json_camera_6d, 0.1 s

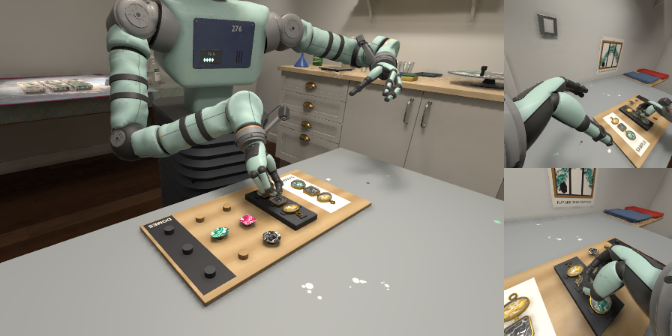R 55 52 573, 55 82 14, -33 37 -87, 0, tips 15 34 90, 16 42 91, 6 37 59. L 274 -174 694, -69 71 -16, -46 -26 85, 81, tips 13 10 103, 18 -89 104, 3 -89 105. Camera 316, 4 -91 -40
{"right": {"position": [0.055, 0.052, 0.573], "rotation": [0.766, -0.432, -0.476, -0.329, 0.374, -0.867], "gripper": 0.000, "thumb": [0.015, 0.034, 0.090], "index": [0.016, 0.042, 0.091], "middle": [0.006, 0.037, 0.059]}, "left": {"position": [0.274, -0.174, 0.694], "rotation": [-0.558, -0.661, -0.502, -0.462, -0.255, 0.850], "gripper": 0.081, "thumb": [0.013, 0.010, 0.103], "index": [0.018, -0.089, 0.104], "middle": [0.003, -0.089, 0.105]}}

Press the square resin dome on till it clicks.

{"right": {"position": [0.055, 0.052, 0.573], "rotation": [0.766, -0.432, -0.476, -0.329, 0.373, -0.868], "gripper": 0.000, "thumb": [0.015, 0.036, 0.089], "index": [0.016, 0.040, 0.090], "middle": [0.006, 0.037, 0.058]}, "left": {"position": [0.274, -0.174, 0.694], "rotation": [-0.559, -0.660, -0.502, -0.462, -0.255, 0.850], "gripper": 0.081, "thumb": [0.013, 0.010, 0.103], "index": [0.018, -0.089, 0.104], "middle": [0.003, -0.089, 0.105]}}
